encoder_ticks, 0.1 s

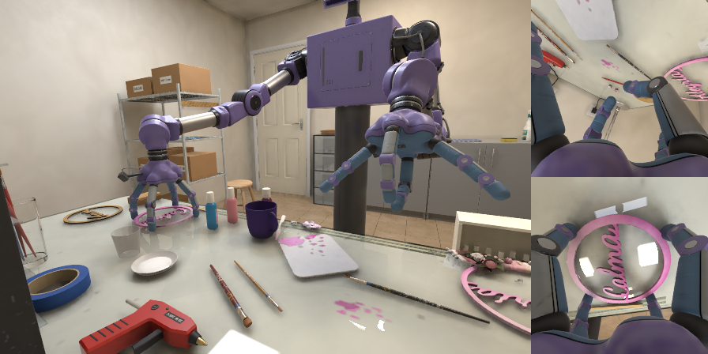R joints 56 7 25 154 97 -74, 752 -347 17, 0 0 -100, -79 -61 0, 181, tips 0 -102 180, 100 0 179, 0 99 180, -100 0 179. L joints 15 10 104 37 -101 28, 682 324 153, 57 6 -82, -82 11 -56, 26, tips 0 23 179, 146 0 158, 0 -23 179, -145 0 158. Camera 1189 422 301, -77 -60 -21, -61 79 -4
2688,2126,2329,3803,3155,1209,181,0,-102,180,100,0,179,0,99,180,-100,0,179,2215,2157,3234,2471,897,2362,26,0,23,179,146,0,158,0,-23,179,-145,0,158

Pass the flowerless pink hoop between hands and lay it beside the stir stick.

2686,2126,2331,3805,3154,1208,166,0,-89,182,79,1,182,0,79,182,-79,1,182,2215,2157,3234,2471,897,2362,81,0,62,188,146,0,157,0,-64,188,-145,0,158
